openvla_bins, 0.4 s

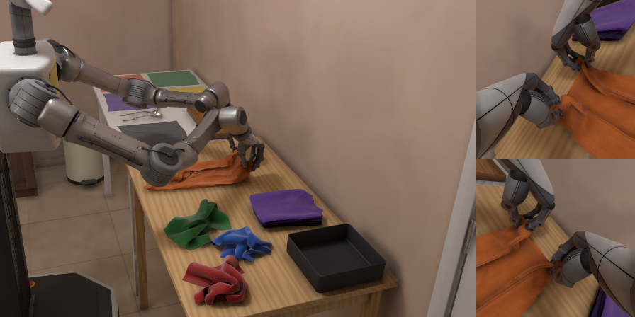R 33 26 1996, -12 91 40, 76 -17 62, 1, tips 18 46 131, 24 63 135, 6 63 135, -11 59 131. L -6 -31 2109, -13 89 44, -97 -21 13, 2, tips 18 -45 132, 25 -63 135, 6 -63 135, -11 -59 131. Base. Camera 1747, 4 -90 -44

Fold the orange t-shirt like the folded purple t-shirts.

127 125 126 127 128 129 0 128 128 128 128 128 128 128 128 128 128 128 128 127 125 126 128 128 128 0 128 128 128 128 128 128 128 128 128 128 128 128 128 128 128
